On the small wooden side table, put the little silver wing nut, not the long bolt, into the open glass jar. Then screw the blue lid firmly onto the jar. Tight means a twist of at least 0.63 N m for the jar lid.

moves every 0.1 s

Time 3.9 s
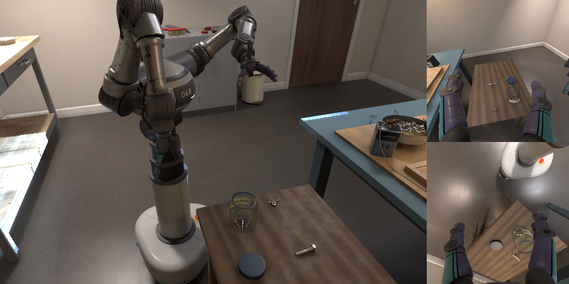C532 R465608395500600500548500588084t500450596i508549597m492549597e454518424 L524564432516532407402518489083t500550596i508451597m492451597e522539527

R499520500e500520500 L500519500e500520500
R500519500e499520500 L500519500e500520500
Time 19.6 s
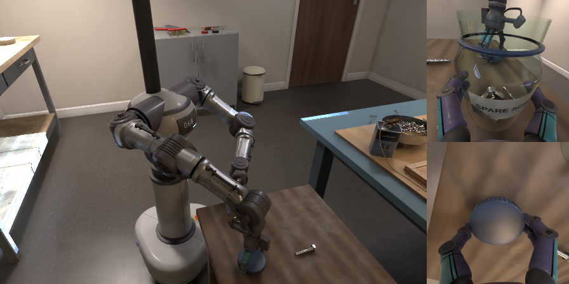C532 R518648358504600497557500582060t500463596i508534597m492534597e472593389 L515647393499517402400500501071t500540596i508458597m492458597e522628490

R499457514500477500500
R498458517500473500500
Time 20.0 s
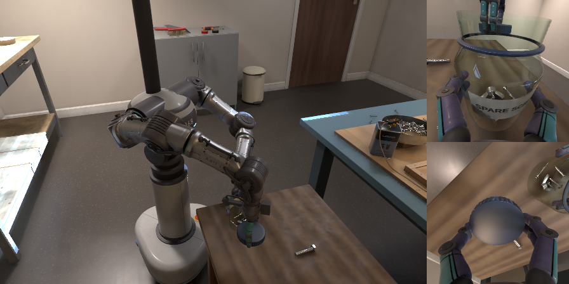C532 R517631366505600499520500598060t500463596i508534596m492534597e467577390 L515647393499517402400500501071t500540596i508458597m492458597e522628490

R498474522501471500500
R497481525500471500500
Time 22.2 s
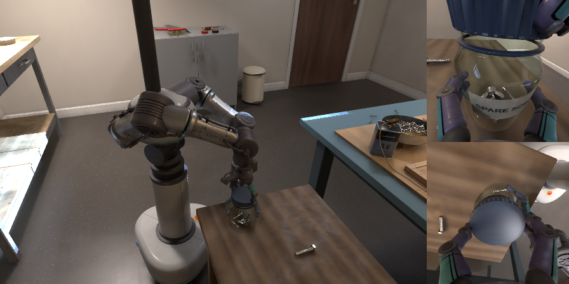C532 R515629393504600503439500579060t500464596i508534596m492534596e461567392 L515647393499517402400500501071t500540596i508458597m492458597e522628490

R499503500
hold
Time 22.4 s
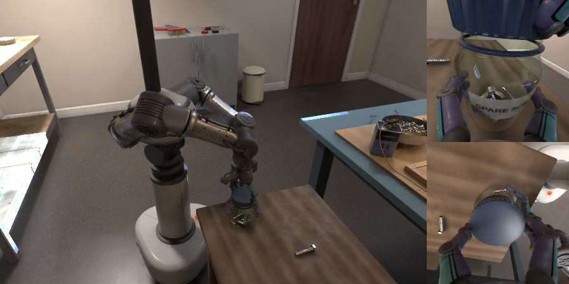C532 R515629393504600503439500580060t500463596i508534596m492534596e461567392 L515647393499517402400500501071t500540596i508458597m492458597e522628490

R500500500
hold
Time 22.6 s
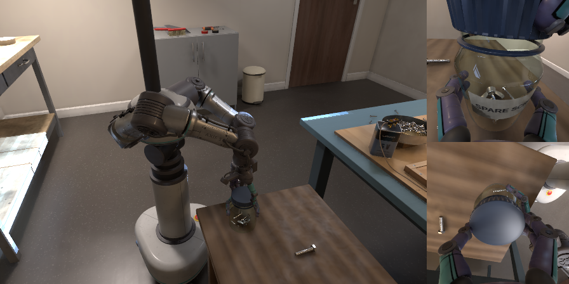C532 R515629393504600503439500580060t500463596i508534596m492534596e461567392 L515647393499517402400500501071t500540596i508458597m492458597e522628490

hold
hold
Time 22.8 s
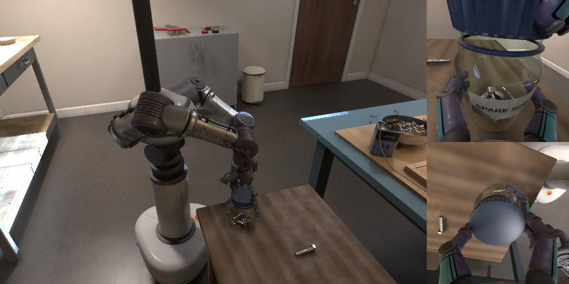C532 R515629393504600503439500580060t500463596i508534596m492534596e461567392 L515647393499517402400500501071t500540596i508458597m492458597e522628490

hold
hold
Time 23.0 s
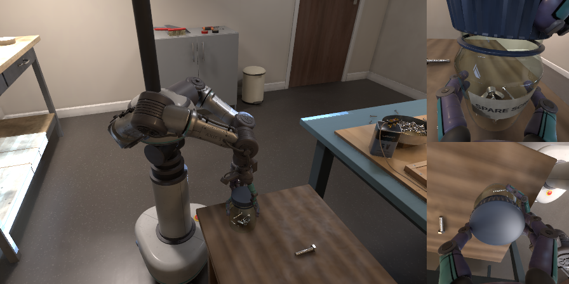C532 R515629393504600503439500580060t500463596i508534596m492534596e461567392 L515647393499517402400500501071t500540596i508458597m492458597e522628490

R500500500500510500500
R500500500500530500500
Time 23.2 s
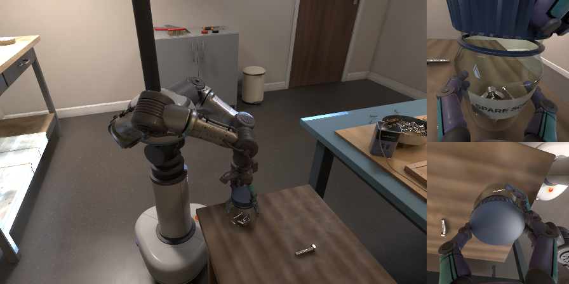C532 R515629393504600503449499586060t500463596i508534596m492534596e461567392 L515647393499517402400500501071t500540596i508458597m492458597e522628490

R499501500500545500500
R499501500500550500500
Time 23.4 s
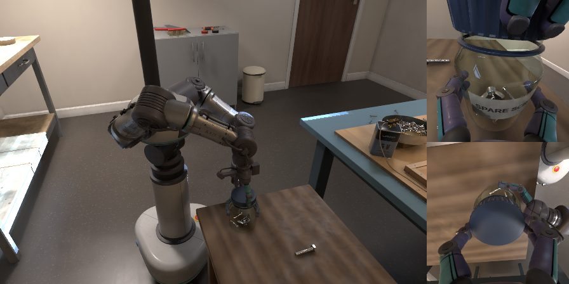C532 R515629393505600502474499597060t500463596i508534596m492534596e462565395 L515647393499517402400500502071t500540596i508458597m492458597e522628490

R500501500500551500500
R500501500500552500500
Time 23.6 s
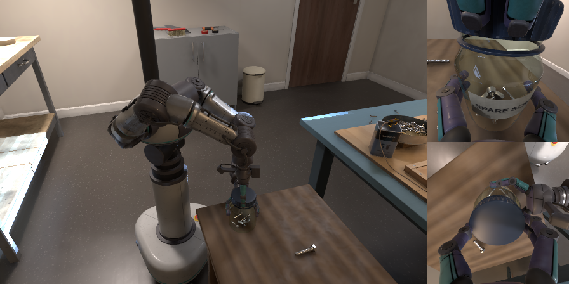C532 R515629393505600500521499598060t500463596i508534596m492534596e463563398 L515647393499517402400500502071t500540596i508458597m492458597e522628490

R500501500500552501500
R500501500500552501500
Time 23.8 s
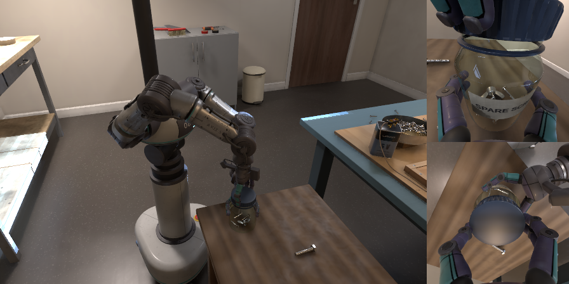C532 R515629393504600498557499582060t500464596i508534596m492534596e464561401 L515647393498517402400500502071t500540596i508458597m492458597e522628490

R500501500500552500500
R499501500500552500500
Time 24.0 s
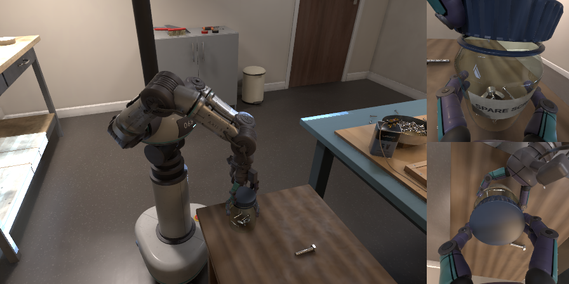C532 R515629393503600497584499555060t500464596i508534596m492534596e466560405 L515647393498517402400500502071t500540596i508458597m492458597e522628490

R499501500500551500500
R500501500500551500500
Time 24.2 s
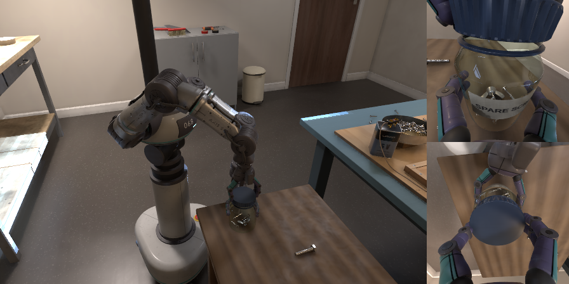C532 R515629393502600496598499519060t500464596i508534596m492534596e468559408 L515647393498517402400500502071t500540596i508458597m492458597e522628490

R500501501500552501500
R500501501500552501500
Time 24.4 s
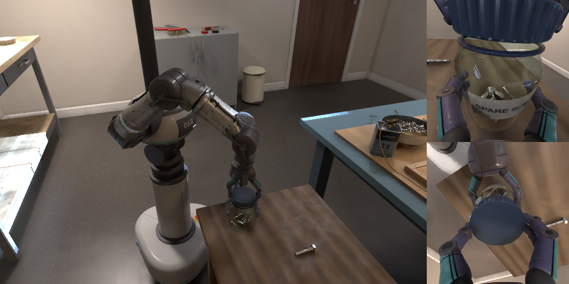C532 R515629393500600495600500490060t500464596i508534596m492534596e470559412 L515647393498517402400500502071t500540596i508458597m492458597e522628490

R500501500500551500500
R500501500500551500500
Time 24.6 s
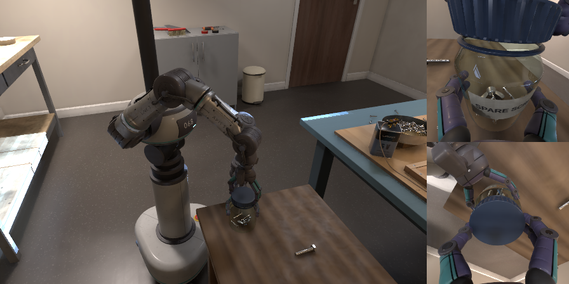C532 R515630392498600496584499445060t500464596i508534596m492534597e472560415 L515647393498517402400500502071t500540596i508458597m492458597e522628490

R500501501500552500500
R500501501500552500500
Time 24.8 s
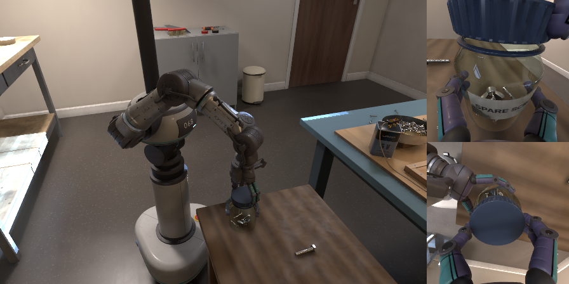C532 R515630393497600497557499418060t500464596i508534596m492534597e473561418 L515647393498517402400500502071t500540596i508458597m492458597e522628490

R500501500500551500500
R499502500500551500500
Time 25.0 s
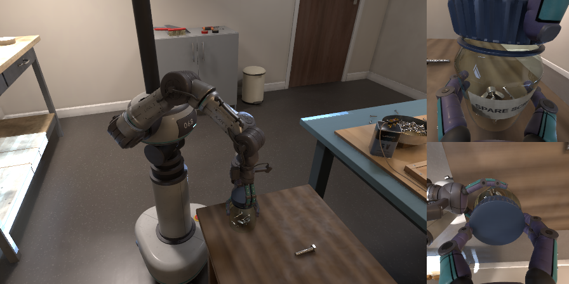C532 R515630392496600498531499405060t500464596i508534596m492534597e475562420 L515647393499517402400500502071t500540596i508458597m492458597e522628490

R500502500501552500500
R500501500501552500500
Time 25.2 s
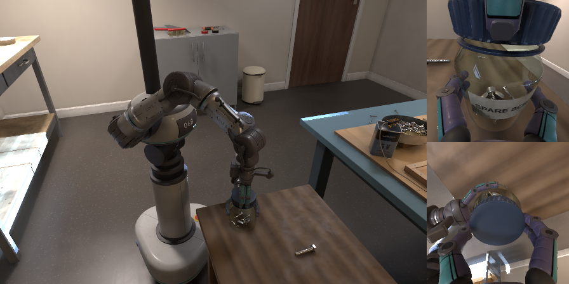C532 R515630392496600500483500401060t500463596i508534596m492534596e476563422 L515647393499517402400500502071t500540596i508458597m492458597e522628490

R500501500500549500500
R500501501500545500500
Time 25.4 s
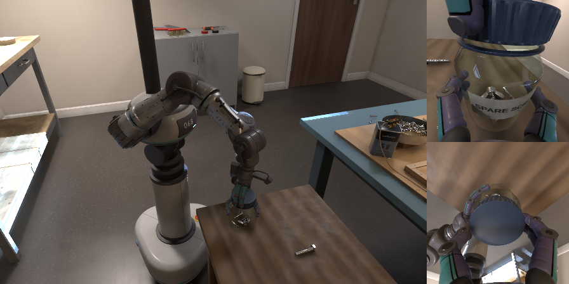C532 R515630392496600502450499414060t500464596i508534597m492534597e477564424 L515647393498517402400500502071t500540596i508458597m492458597e522628490

R500501501500538500500
R500502500501530500500
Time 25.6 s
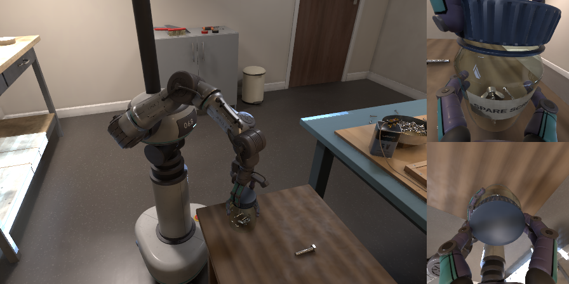C532 R515630393497600503430499429060t500464596i508534596m492534596e478565425 L515647393498517402400500503070t500540596i508458597m492458597e522628490

R500502500501523500500
R500501500500518500500
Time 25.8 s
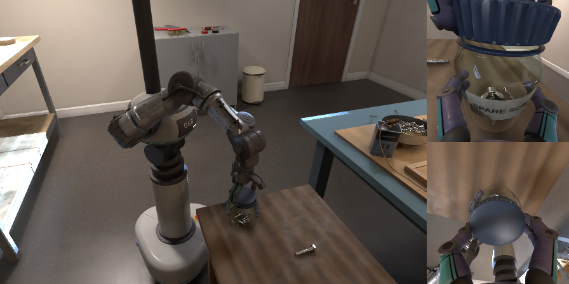C532 R515630393497600503422500437060t500464596i508534596m492534596e478565425 L515647393497517402400500503070t500540596i508458597m492458597e522628490

R499501500500513500500
hold
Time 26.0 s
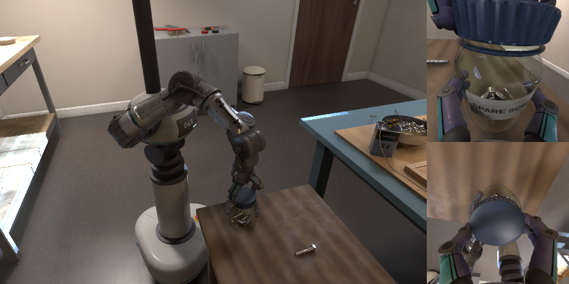C532 R515630393497600503417500444060t500464596i508534596m492534596e479565426 L515647393496517402400500504070t500540596i508458597m492459597e522628490

hold
L500500500500500500500
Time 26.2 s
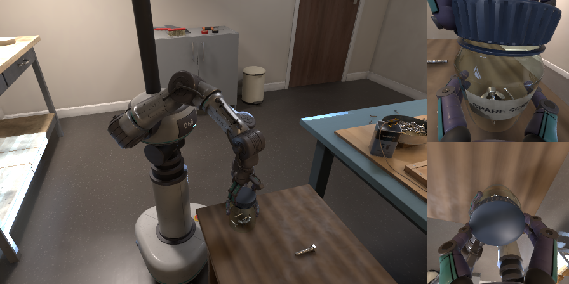C532 R515630393497600503417500444060t500464596i508534596m492534596e479565426 L515647393495517402400500505070t500540596i508458597m492459597e522628490

hold
hold
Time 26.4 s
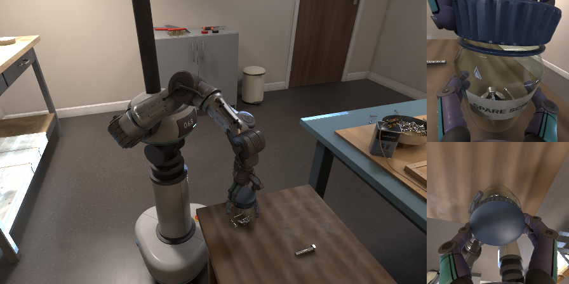C532 R515630393497600503417500444060t500464596i508534596m492534596e478565426 L515647393493517402400500507070t500540596i508458597m492459597e522627490

hold
R500501500t500539489i500468493m500468493 Lt500462495i500534498m500533498
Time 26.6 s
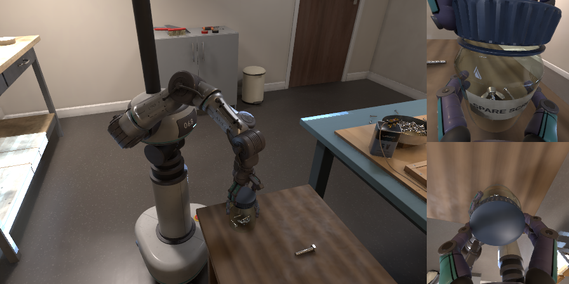C532 R515630393497600503417500445060t500463596i508534596m492534596e479565426 L515647393493517402400500507070t500540596i508458597m492459597e522627490

Rt500518499i500485499m500485499 Lt500482501i500515501m500515501
R500500500t500499500i500500501m500500501 Lt500501500i500499500m500499500
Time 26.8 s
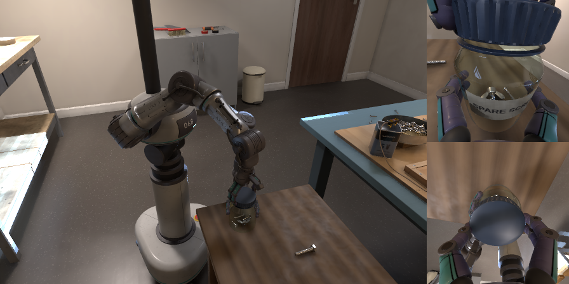C532 R515630393497600503417500445060t500463596i508535596m492535596e479565426 L515647393493517402400500507071t500540596i508458597m492458597e522627490

Ri500501500m500501500
hold
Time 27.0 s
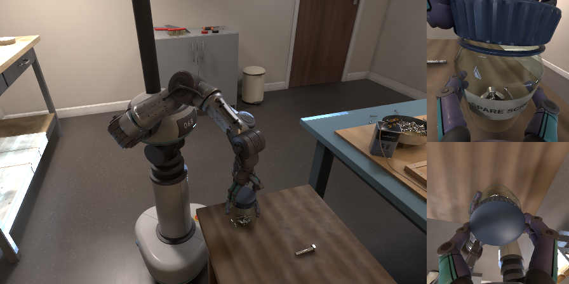C532 R515630393497600504416500446065t500461596i508536597m492537597e479565426 L515647393495517402400500506075t500542595i508456597m492456597e522628490

Rt500500501i500501500 Lt500501500i500500501m500500501
Rt500499500i500501500m500501500 Lt500501500i500499500m500499500
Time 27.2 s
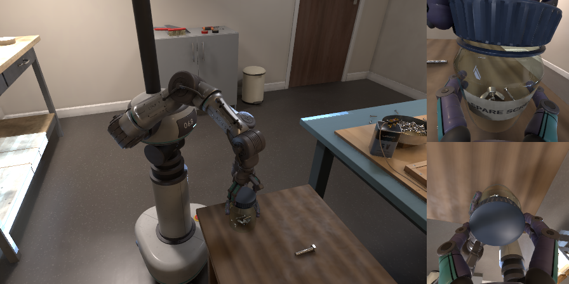C532 R515630393497600504416500446066t500460596i508537597m492537596e479565426 L515647393495517402400500505076t500543595i508455597m492456597e522628490

R499497500t500495499i500505500m500505500 L500499503500498500500t500506500i500495500m500495500
R497479500501500498500t500492499i500508500m500509500 L500497515500497500500t500508500i500494500
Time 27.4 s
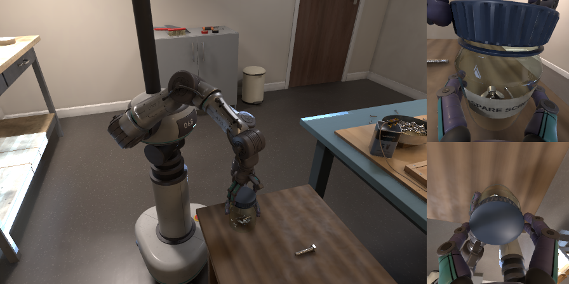C532 R515628393498600504416500446070t500458595i508539597m492539597e478565426 L515647395497517402400500503082t500546595i508453597m492453597e522628490

R494462499501500494500t500491499i500509500m500510500 L501494528500497500500t500506500i500496500
R487467498502500486500t500495500i500506500m500506500 L502491534502499500500
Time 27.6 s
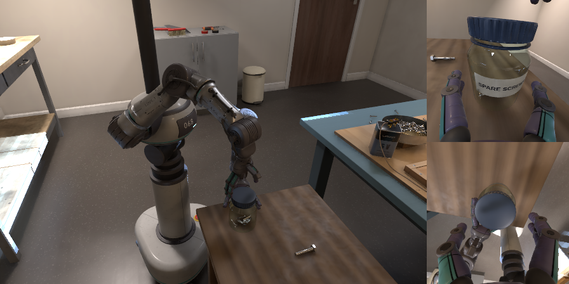C532 R513620392504600505416506446083t500452595i508545597m492546596e475561427 L515645402499518402400500501083t500550595i508450597m492451597e525627496

R481480497503500479500t500499501i500502500m500502500e464466496 L501488533505500500500i500501500
R478488497503500476500 L500482526510500499500t500500501i500501500
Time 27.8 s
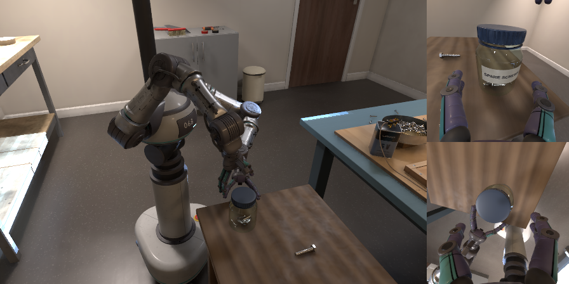C532 R509616392522597507418522447084t500452595i508547597m492547596e468553426 L515642408499523403400500502083t500551595i508450597m492451597e528622502

R477490497503500476500t500501501 L500478518514500499500
R477491496503500476500 L501477513517500499500
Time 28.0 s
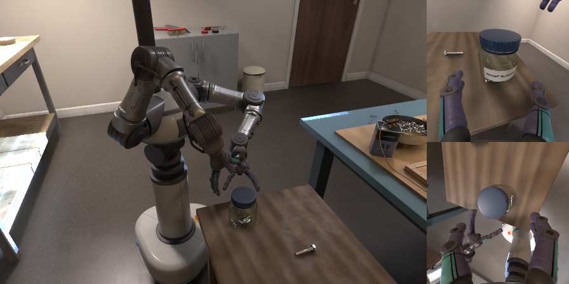C532 R504614391539592509424538448083t500452596i508546597m492547597e458547423 L515638412499534406400501502083t500551596i508451597m492451597e532610503

R479493497503500478500t500501500 L501479510517500499500t500499500
R487496499502500487500 L501486506511500500500
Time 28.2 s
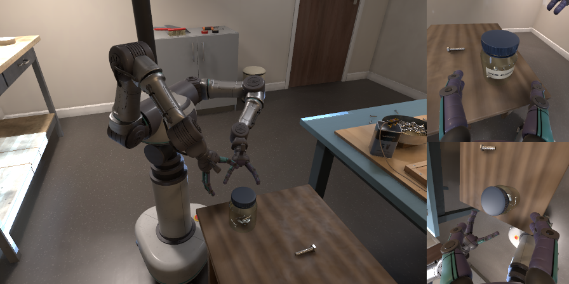C532 R501613390550586511429548448083t500452596i508546597m492547597e447544417 L515634414499543410400501502083t500550596i508451597m492451597e533596501

hold
hold
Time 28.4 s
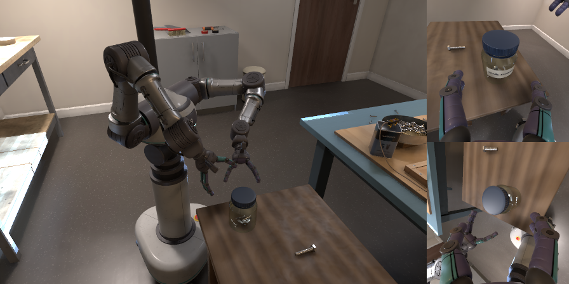C532 R500613391553584512431551449082t500453596i508546597m492547597e444543416 L516633414499546411400501502083t500550596i508451597m492451597e532592501

R499500500500500500500
hold
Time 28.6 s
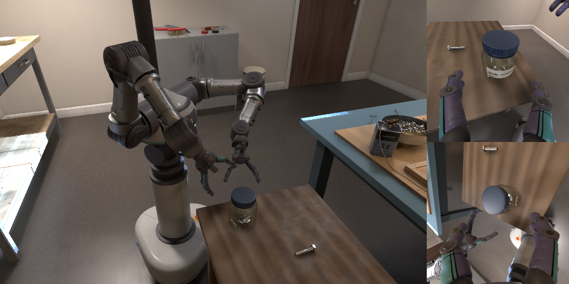C532 R500613390554584512431551449082t500453596i508546597m492547597e444543416 L516633414499546411400501502083t500550596i508451597m492451597e532592501

hold
hold
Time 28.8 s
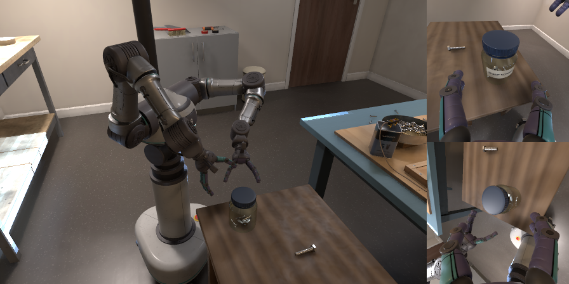C532 R500613390553584512431551449082t500453596i508546597m492547597e444543416 L516633414499546411400501502083t500550596i508451597m492451597e532592501

hold
hold
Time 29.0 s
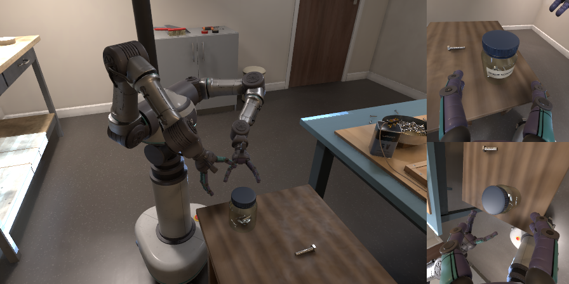C532 R500613390553584512431551449082t500453596i508546597m492547597e444543416 L516633414499546411400501502083t500550596i508451597m492451597e532592501

hold
hold
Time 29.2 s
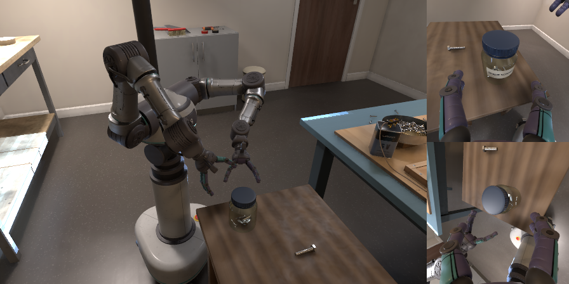C532 R500613390553584512431551449082t500453596i508546597m492547597e444543416 L516633414499546411400501502083t500550596i508451597m492451597e532592501

hold
hold
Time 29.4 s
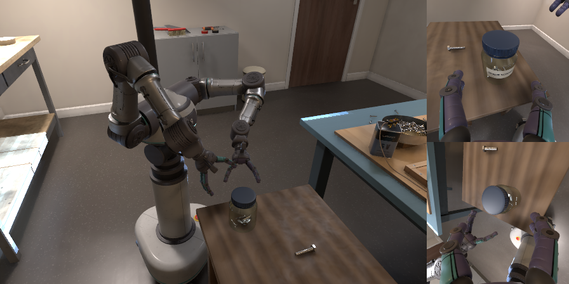C532 R500613390553584512431551449082t500453596i508546597m492547597e444543416 L516633414499546411400501502083t500550596i508451597m492451597e532592501

done
